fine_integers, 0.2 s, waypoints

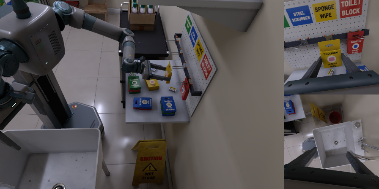R 387 -463 406, 0 0 -100, 0 -100 0, 128. L 778 186 198, 91 33 -26, 34 -94 -1, 78. Base. Camera 803 -638 974, -13 61 -78, 96 28 7
38688,-46272,40561,-31396,10,25,12800,77762,18568,19781,-23039,-3977,-17581,7807,0,0,0

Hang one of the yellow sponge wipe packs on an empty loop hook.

38694,-46299,40557,-31389,10,23,12800,79195,19110,19881,-23017,-4034,-17664,7533,1,-2,2
